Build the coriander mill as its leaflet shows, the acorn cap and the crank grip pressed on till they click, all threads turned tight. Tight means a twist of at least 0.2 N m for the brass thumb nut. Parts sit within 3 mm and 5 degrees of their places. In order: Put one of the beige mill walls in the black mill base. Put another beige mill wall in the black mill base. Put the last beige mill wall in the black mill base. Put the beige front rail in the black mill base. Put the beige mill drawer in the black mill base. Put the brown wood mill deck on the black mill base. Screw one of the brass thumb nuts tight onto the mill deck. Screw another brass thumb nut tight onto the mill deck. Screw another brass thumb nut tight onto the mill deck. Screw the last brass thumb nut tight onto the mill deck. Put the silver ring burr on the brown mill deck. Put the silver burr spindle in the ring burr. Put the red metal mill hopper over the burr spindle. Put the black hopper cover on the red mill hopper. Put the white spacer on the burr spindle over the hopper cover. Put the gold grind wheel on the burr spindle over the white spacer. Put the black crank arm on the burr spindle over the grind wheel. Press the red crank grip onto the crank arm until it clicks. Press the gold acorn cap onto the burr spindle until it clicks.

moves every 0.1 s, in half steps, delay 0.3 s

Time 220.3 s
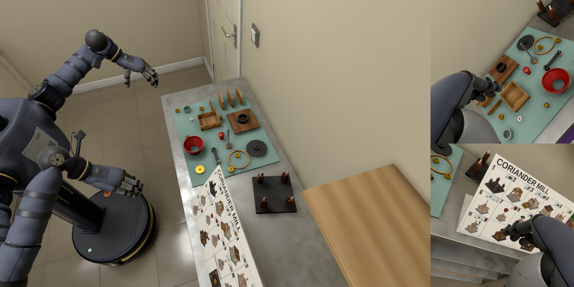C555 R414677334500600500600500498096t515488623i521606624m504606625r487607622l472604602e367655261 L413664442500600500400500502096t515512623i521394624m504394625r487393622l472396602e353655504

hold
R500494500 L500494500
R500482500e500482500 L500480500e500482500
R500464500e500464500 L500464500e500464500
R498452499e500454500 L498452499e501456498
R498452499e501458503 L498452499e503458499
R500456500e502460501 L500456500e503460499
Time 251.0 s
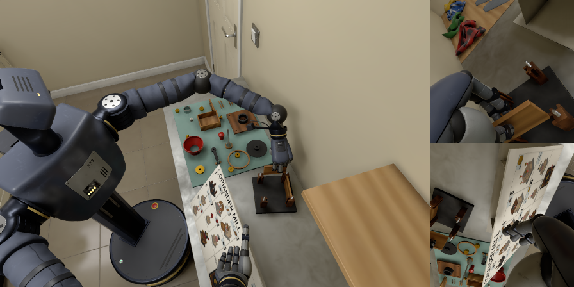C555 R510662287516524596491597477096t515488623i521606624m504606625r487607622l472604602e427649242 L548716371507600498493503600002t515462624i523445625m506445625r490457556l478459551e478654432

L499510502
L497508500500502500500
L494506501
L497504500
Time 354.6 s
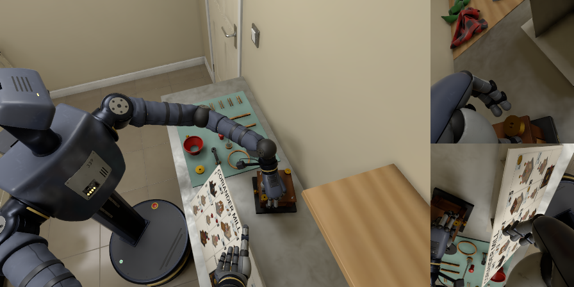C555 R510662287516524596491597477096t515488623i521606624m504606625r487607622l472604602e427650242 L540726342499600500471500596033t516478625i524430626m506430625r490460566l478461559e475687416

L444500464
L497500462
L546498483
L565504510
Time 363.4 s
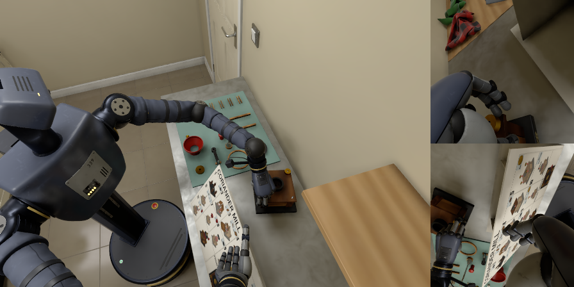C555 R510662287516524596491597477096t515488623i521606624m504606625r487607622l472604602e427650242 L529727343500600500471500596031t515476625i524430626m506430625r490460566l478461559e471689424

L546498535
L511500541t496494499
L458500518t499498499
L424498487500494500500
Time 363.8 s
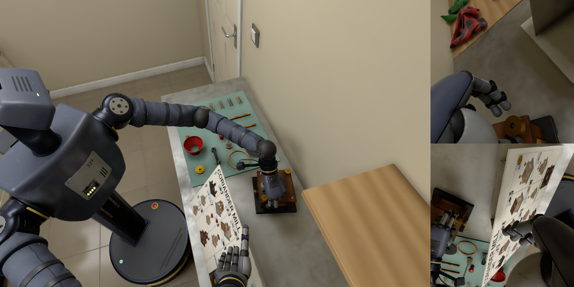C555 R510662287516524596491597477096t515488623i521606624m504606625r487607622l472604602e427650242 L540727342500600500471500596033t517479625i524430626m506431625r490460566l478461559e475688416

L460500479500464503500t500501500
L515500487499436502500
L529498495498452499500
L513502500500482500500
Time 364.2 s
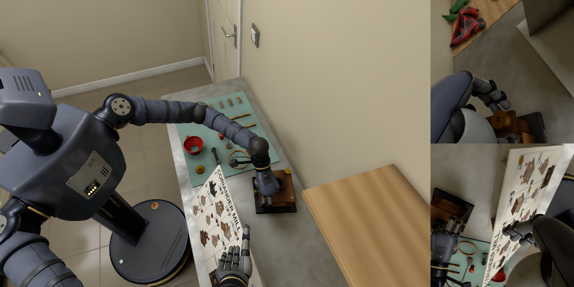C555 R510662287516524596491597477096t515488623i521606624m504606625r487607622l472604602e427650242 L532727343500600500466500594032t515475624i524429626m506427626r490460566l478461559e472689423

hold
L498498499
hold
hold
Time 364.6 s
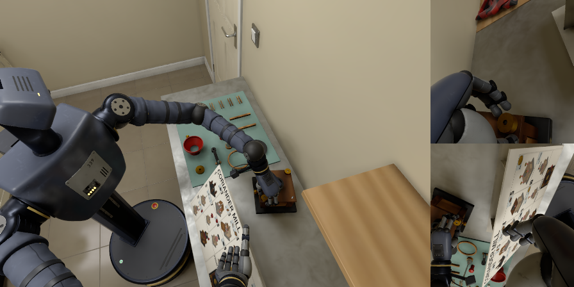C555 R510662287516524596491597477096t515488623i521606624m504606625r487607622l472604602e427650242 L536728343500600500441500581031t515476624i524430626m506430625r490460566l478461559e471690422

hold
hold
L498500499
hold
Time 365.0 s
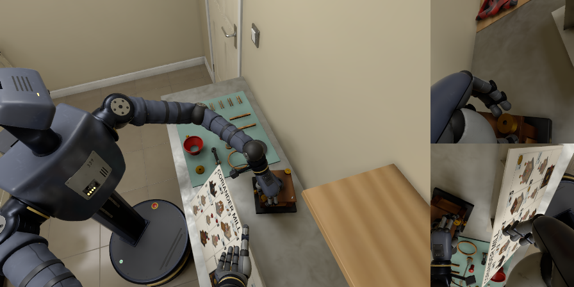C555 R510662287516524596491597477096t515488623i521606624m504606625r487607622l472604602e427650242 L536727342500600500441500581031t515476624i524430626m506430625r490460566l478461559e471690422

hold
hold
Lt500495500i500506500m500505500
L497500500500502500500
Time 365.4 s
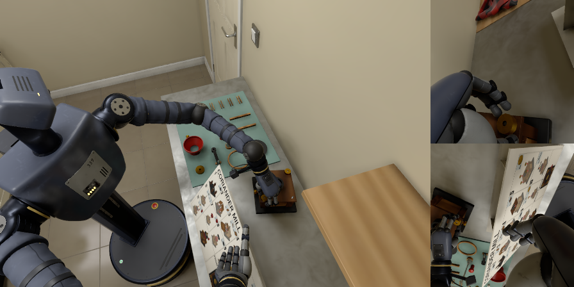C555 R510662287516524596491597477096t515488623i521606624m504606625r487607622l472604602e427650242 L536727342500600500441500581031t515476624i524430626m506430625r490460566l478461559e471690422

Li500506500
Lt500496500i500506500m500505500
Lt500501500i500506500m500505500
Li500506500m500502500
Lt501493499i499504499m500503499
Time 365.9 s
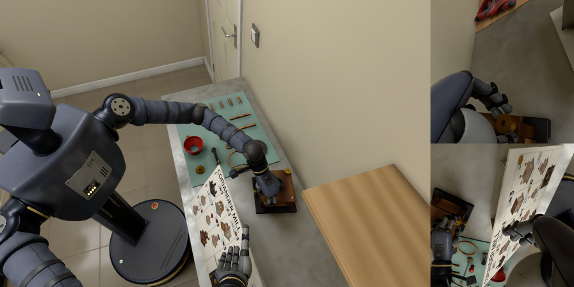C555 R510662287516524596491597477096t515488623i521606624m504606625r487607622l472604602e427650242 L535727342500600500442500581022t515473624i524436626m506435625r490460566l478461559e471690422

Lt502478493i498509496m500508496r500499498l501499498
Lt504467488i497514494m499513494r500500497
Lt503474491i498511495m499511495l501499497
Li498512496m499512495r500500497
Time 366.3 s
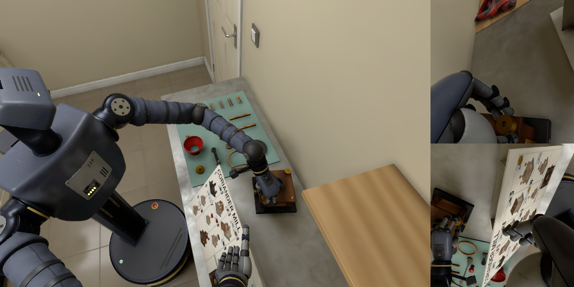C555 R510662287516524596491597477096t515488623i521606624m504606625r487607622l472604602e427650242 L535727342500600500442500582020t514473624i524440626m506437626r490460566l478461559e471690422

Lr500500497l501500498
Ll500500498
L502498501500502500500r500500497l500500498
L502498501500514500500
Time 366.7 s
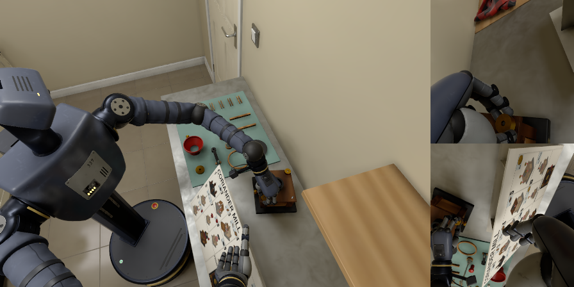C555 R510662287516524596491597477096t515488623i521606624m504606625r487607622l472604602e427650242 L535727342500600500442500582016t515470624i524440625m506438625r490460562l479460556e471690422

L500498500500530500500t502474490i498513495m500513494r500499497l500499498
L500498500500536500500t502471488i497515494m500514494r500499497l500499498
L500498500498536499500
L500498500498536499500t500468486i497517493m499515493r500499498l500499498
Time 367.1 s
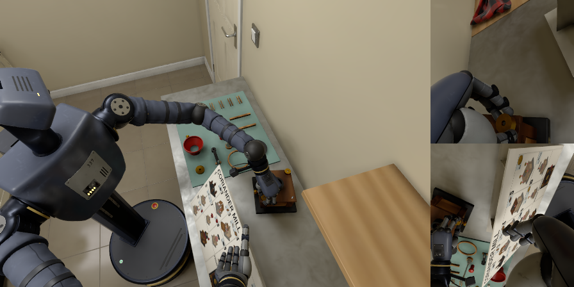C555 R510662287516524596491597477096t515488623i521606624m504606625r487607622l472604602e427650242 L535727342500600500448500586016t516470624i524440626m506438625r490460559l479460554e472690422

L498498499500538500500t499466485i497519492
L498498499500538500500t498467485r500499499
L498498499500538500500r500498499
L500498500500538500500
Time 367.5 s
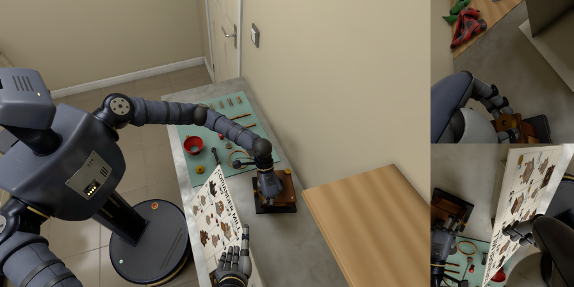C555 R510662287516524596491597477096t515488623i521606624m504606625r487607622l472604602e427650242 L535727342500600500474500596015t519469624i523439626m506439625r490459557l478459551e473689420

L500498500500536500500t496467485
L500498500501534498500
L498498499501534498500
L498498499500532500500t494467485
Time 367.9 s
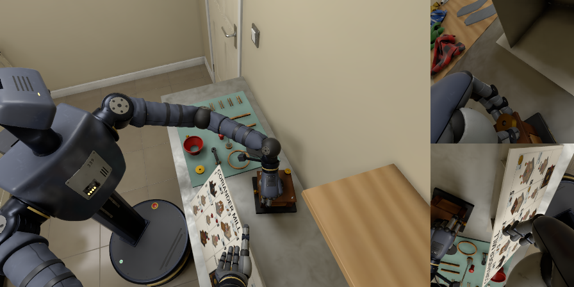C555 R510662287516524596491597477096t515488623i521606624m504606625r487607622l472604602e427650242 L535727342500600499502501600015t520469624i522439626m506440625r490457556l478458551e476687414

L500498500500530500500
L500498500500526500500t492467485m500513494
L498498499500524500500
L498498499500522500500
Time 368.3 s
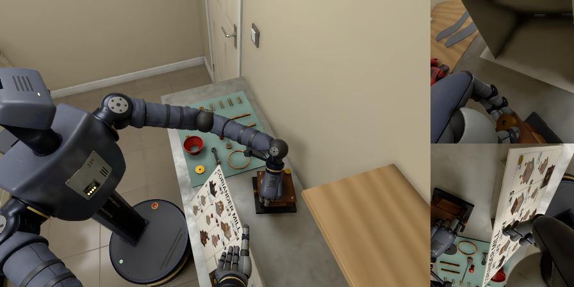C555 R510662287516524596491597477096t515488623i521606624m504606625r487607622l472604602e427650242 L535727342500600500525500597015t520469624i522439626m506440625r490457556l478458551e479685408

L498498499500522500500t490467485
L500498500501520498500
L500500500501520498500t488467485
L500500500502520501500
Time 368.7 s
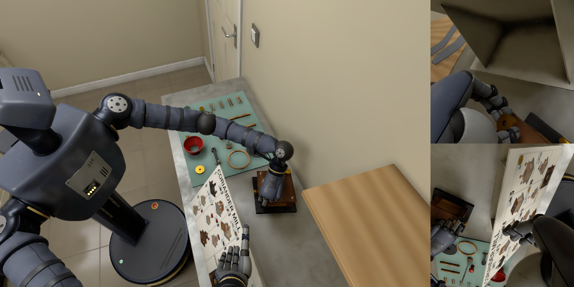C555 R510662287516524596491597477096t515488623i521606624m504606625r487607622l472604602e427650242 L535727342500600499541501591015t521469624i522439626m506440625r490457556l478458551e481682402

L500500500502518501500
L500498500500512500500
hold
L500500500500504500500
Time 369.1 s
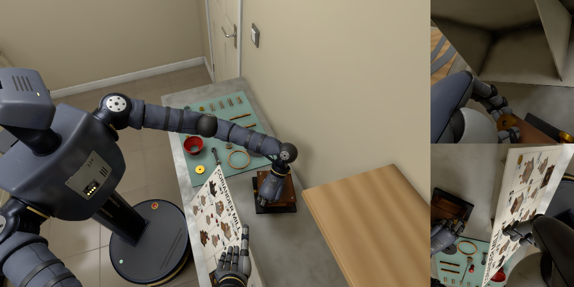C555 R510662287516524596491597477096t515488623i521606624m504606625r487607622l472604602e427650242 L535727342500600500553500585015t521469624i522439626m506440625r490457556l478458551e482679397

hold
hold
Lt492474490i499515495m500509496
L500498500t495491498i500505499m500503499
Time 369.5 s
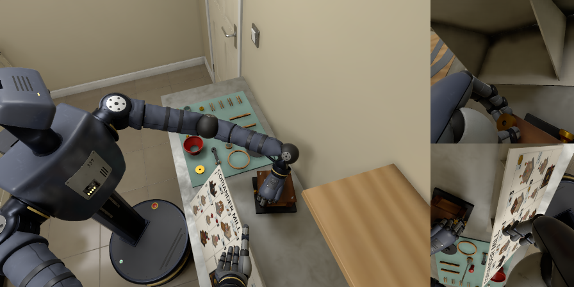C555 R510662287516524596491597477096t515488623i521606624m504606625r487607622l472604602e427650242 L535727342500600500556500583015t521469624i522439626m506440625r490457556l478458551e483679396

Lt500501500i500499500m500499500
Lt499502500i500498500m500498500
Lt499503500i499497500m500497500
Lt498504500i499496500m500496500
Lt495506500i500494499m500492500r500502504l500501504
Lt494505500i502495499l500501503
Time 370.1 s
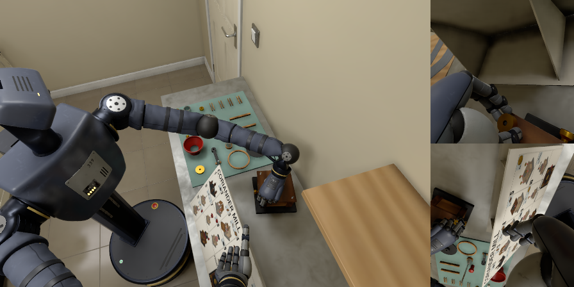C555 R510662287516524596491597477096t515488623i521606624m504606625r487607622l472604602e427650242 L535727342500600500556500583020t523472624i522436626m506438625r490457556l478458551e483678395

Lt495502500i502497499m500496500r500502507l501502506
Ll501501503
Lt499499500r500500503l500500502
Lt499499500r500500502l500500502
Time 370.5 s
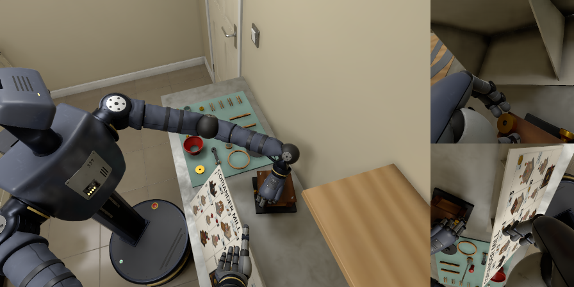C555 R510662287516524596491597477096t515488623i521606624m504606625r487607622l472604602e427650242 L535727342500600500557500582032t517477624i523430625m506431625r490459559l478459554e483678395

Lr500500502
hold
Lr500500502l500500502
hold
Lr500501501
hold
Ll501500500
hold
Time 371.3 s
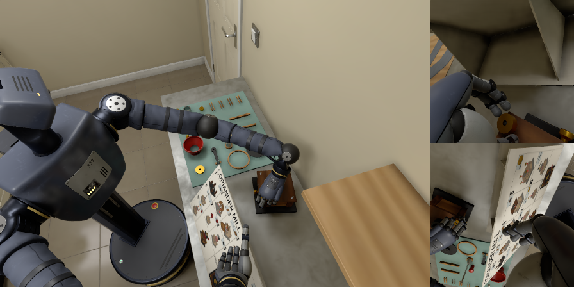C555 R510662287516524596491597477096t515488623i521606624m504606625r487607622l472604602e427650242 L535727342500600500557500582031t515476624i523430625m506430625r490460566l478460559e483678395

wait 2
L496478505500498500500t500509500i500492500m500491500
L490458513500494500500t500511500i500490500m500489500e498494542
L476458534500482500500
L459466557500470500500
L444474576500458500500
L435480591500450500500
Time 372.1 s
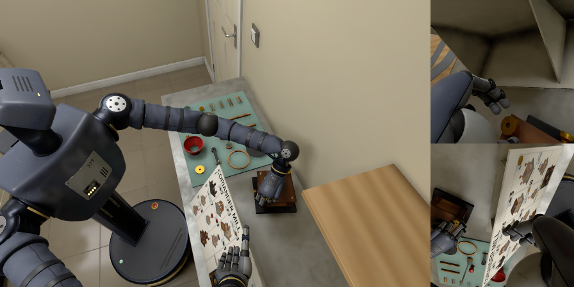C555 R510662286516524596491597477096t515488623i521606624m504606625r487607622l472604602e427650242 L535723344500600500555500584043t515482625i523424625m506424625r490460566l479460559e483678399

L430486600499444502500
L429490602499442502500
L433492597499442502500e398428641
L438496591499446502500e404388621
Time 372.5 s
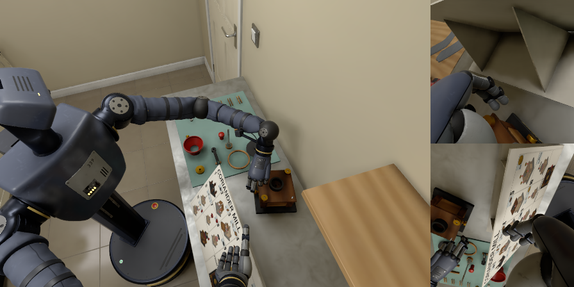C555 R510662287516524596491597477096t515488623i521606624m504606625r487607622l472604602e428650242 L524717359501600501528499596052t515487624i523420625m506419625r490460566l479460559e473682428

L444498586499448502500
L448500581500450500500
L449500582500450500500e427320529
L449502589500444500500e428342505
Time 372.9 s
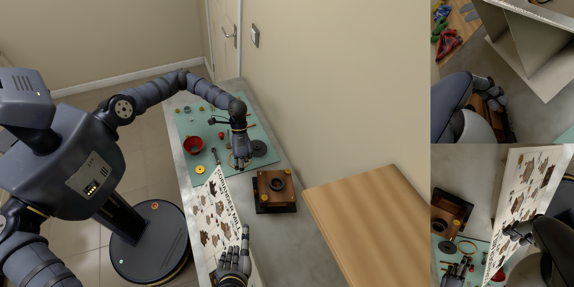C555 R510662287516524596491597477096t515488623i521606624m504606625r487607622l472604602e428650242 L509715381500600500484500599052t515487624i523420625m506419625r490460566l479460559e451667459

L449504599500438500500e431358487
L447508605500436500500e448366465
L448510604500436500500
L450510598500436500500e519384419
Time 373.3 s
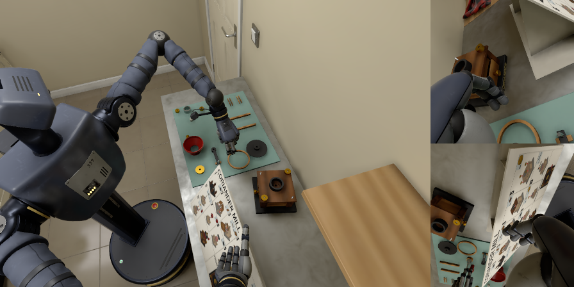C555 R510662287516524596491597477096t515488623i521606624m504606625r487607622l472604602e427650242 L497716399500600500447500585052t515487624i523420625m506419625r490460566l479460559e434630467

L454510596500436500500e528422431
L459512599502436501500
L459514599502436501500
L459516599501436498500
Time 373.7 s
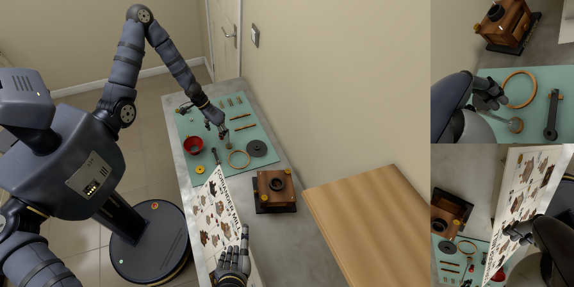C555 R510662287516524596491597477096t515488623i521606624m504606625r487607622l472604602e427650242 L485718422499600499413500549052t515487624i523420625m506419625r490460566l479460559e430602455

L461518596500436500500
L466520593502436501500
L470522591502436501500
L472526589502434501500
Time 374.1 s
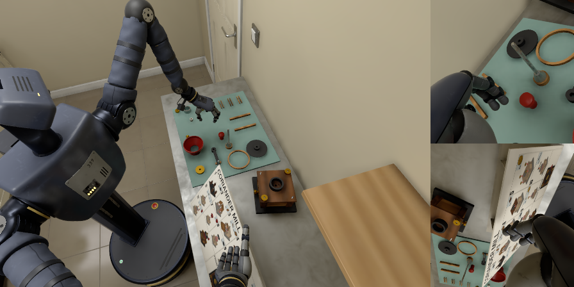C555 R510662287516524596491597477096t515488623i521606624m504606625r487607622l472604602e427650242 L476721444500600499400500502052t515487624i523420625m506419625r490460566l479460559e433596449

L476530587500434500500
L479534583500440500500e543534503
L485536572500446500500e562538492
L490536563499450502500e579546480
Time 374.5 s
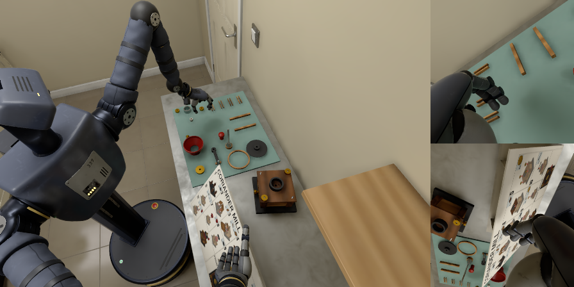C555 R510662287516524596491597477096t515488623i521606624m504606625r487607622l472604602e427650242 L469725464500600500411500454052t515487624i523420625m506419625r490460566l479460559e437599449

L495540552499458502500e594558466
L497546540502466501500e599572457
L496544525502478501500e572566469
L497534510500490500500e541548483
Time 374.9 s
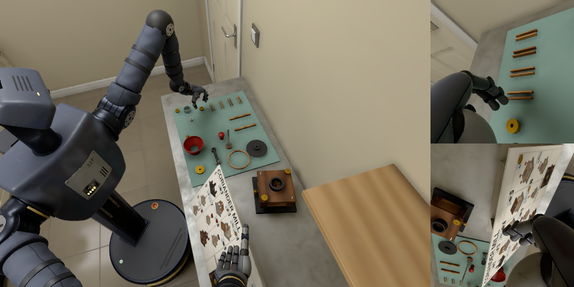C555 R510662287516524596491597477096t515488623i521606624m504606625r487607622l472604602e427649242 L465732481500600499438499421052t515487624i523420625m506419625r490460566l479460559e450607448

L498518503
L497506500
hold
hold
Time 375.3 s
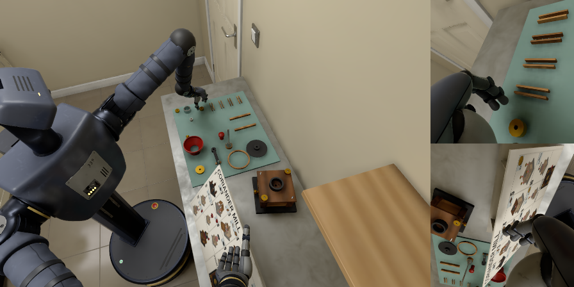C555 R510662287516524596491597477096t515488623i521606624m504606625r487607622l472604602e427650242 L465741487500600499453499412052t515487624i523420625m506419625r490460566l479460559e465620442

hold
hold
L500510497t500494500i500505500m500505500e515516491
L500520497e527534485
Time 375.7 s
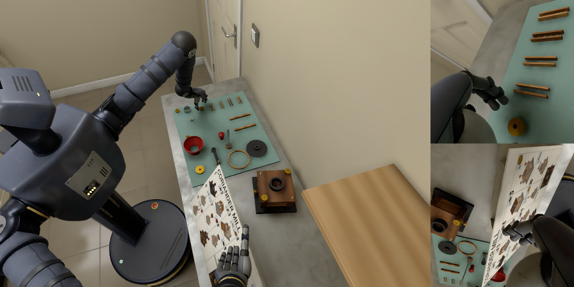C555 R510662287516524596491597477096t515488623i521606624m504606625r487607622l472604602e427650242 L464742487500600499453499412052t515487624i523420625m506419625r490460566l479460559e465621442

L500524500t500494500e524538488
L502524501t500495500i500504500m500505500e515530494
L500520500t500496500i500504500m500505500e511524496
L498512499t500496500i500504500e508518496
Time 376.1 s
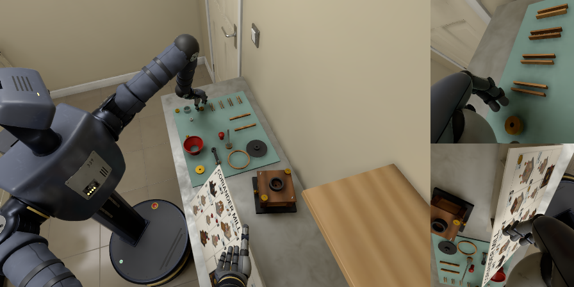C555 R510662287516524596491597477096t515488623i521606624m504606625r487607622l472604602e427649242 L464744487500600499453499412045t515483624i523423625m506423625r490460566l479460559e468625440

L498506499t500496500i500504500m500505500e505508496
Lt500496500i500504500m500505500e501504498
Lt500496500i500504500
Lt500495500i500504500m500505500
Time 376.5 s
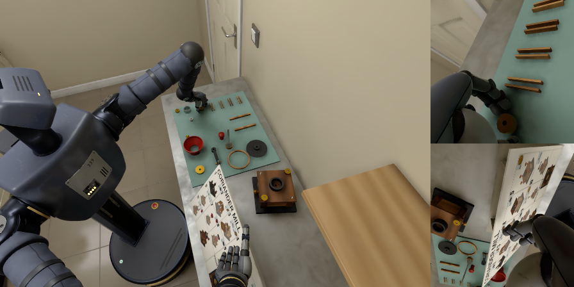C555 R510662287516524596491597477096t515488623i521606624m504606625r487607622l472604602e427649242 L464749487500600499453499412035t515478625i523428625m506428625r490460566l479460559e471630439

Lt500495500i500504500m500505500
Lt500495500i500504500
Lt500498500i500504500m500505500
Lt499500500i500504500m501500500
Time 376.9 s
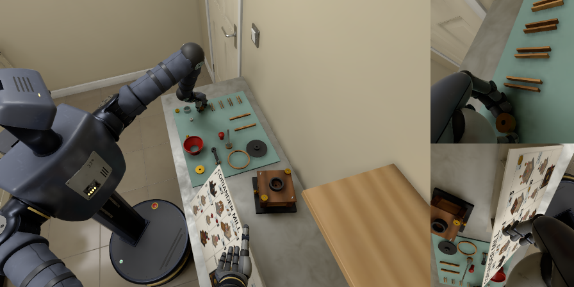C555 R510662287516524596491597477096t515488623i521606624m504606625r487607622l472604602e428650242 L464749487500600499453499412026t515474625i523433625m506434625r490460566l479460559e471631439

Lt500495499i500501500m500502499
Lt501488497i500503499m500504498r500499498l500500498
Lt502481494i499505498m499508497r500500497
Lt502481494i499507498m500508497l500500497
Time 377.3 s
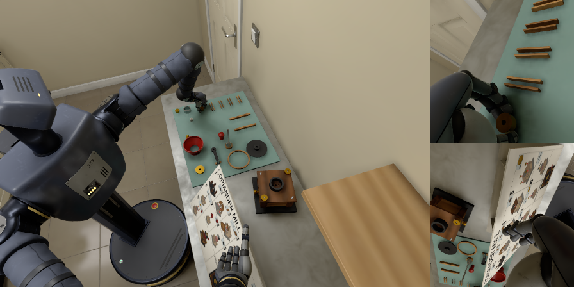C555 R510662287516524596491597477096t515488623i521606624m504606625r487607622l472604602e428650242 L464749487500600499453499412021t515473625i524437626m506437626r490460566l479460559e471631439

L500496500i499509497m500509496r500500497
L500480500t501484495r500500497l501499498e496480499
L502462497r500500497l501499498e490460497
L516444482501510498500r500500497l501499498e491442483
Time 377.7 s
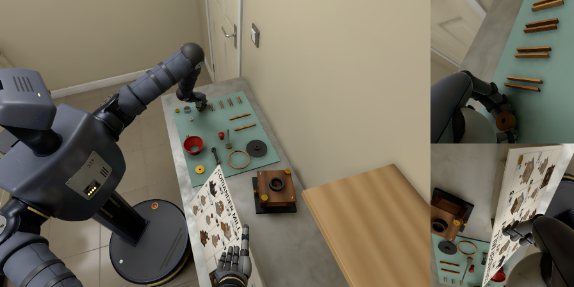C555 R510662287516524596491597477096t515488623i521606624m504606625r487607622l472604602e428650242 L464749487500600499453499412018t516469624i524436625m506437625r490460563l479460557e471631439

L531430463501522498500
L549428439500536500500t501483495r500499497l500500498
L564436423500546500500
L570446415500552500500l500500498
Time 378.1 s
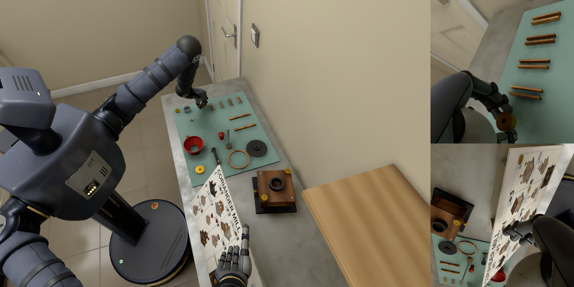C555 R510662287516524596491597477096t515488623i521606624m504606625r487607622l472604602e427650242 L467740484500600500449500414017t516469624i524436625m506437625r491460560l479459554e470623437

L571454411499556502500e474438468
L571460408499560502500r499499499l500499498e454436495
L569464407498562499500e440442522
L568468406498564499500e434454540
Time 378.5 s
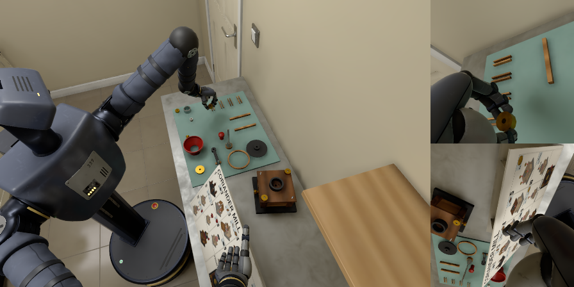C555 R510662287516524596491597477096t515488623i521606624m504606625r487607622l472604602e427650242 L481726467500600500422500438017t516469624i524436625m506437625r491459557l479459552e469608425

L569472404498566499500r500499499e435472551
L568474406498566499500e447488550
L565476406497564500500e456504557
L556480412499560502500e456526577
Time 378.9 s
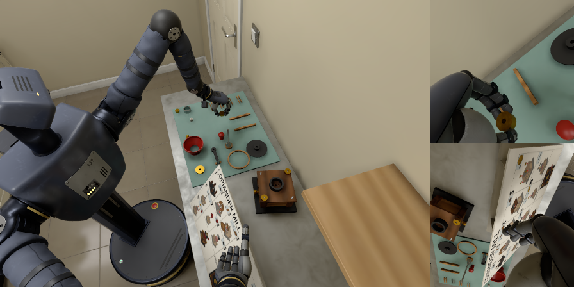C555 R510662287516524596491597477096t515488623i521606624m504606625r487607622l472604602e427649242 L496719446499600500402499481017t516469624i524436625m506437625r490458557l478458551e458596427

L548484421498556499500e442564614
L549488424498556499500e437622644
L551488421498560499500e461666626
L545488426498556499500e495654575
